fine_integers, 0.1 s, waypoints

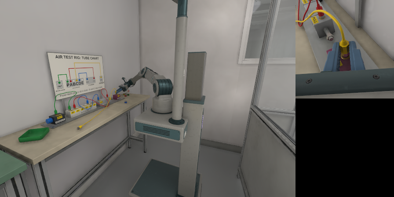R 672 -271 84, 36 84 -41, 92 -40 -1, 15. Base. Camera -230 847 376, 42 -87 -25, -90 -43 -1
67231,-27136,8378,-18646,-12213,-12012,1486,0,0,0

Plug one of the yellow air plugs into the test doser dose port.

67269,-27049,7660,-18643,-12200,-11955,0,4,2,11
